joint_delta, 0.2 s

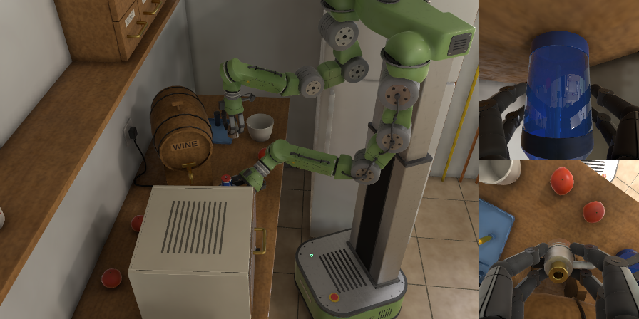R joints 3 -24 89 50 60 -149 -38, 482 -220 201, 4 -1 -100, -10 100 -2, 27, tips 19 -21 146, 18 22 146, -18 18 146, -18 -18 146. L joints -36 -4 14 86 110 71 133, 580 41 84, 83 22 -50, -26 97 0, 84, tips 18 50 147, 18 -50 146, -18 -50 146, -18 48 146. Torso joints 819. Base. Camera 849 1197 1286, -20 -74 -65, -95 30 -4

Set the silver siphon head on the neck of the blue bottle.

R425530525472562428536485t498522490i501469486m501473488r501527487 L500499500501501499499482t500483499i500529497m500529497r500472497 B500500500
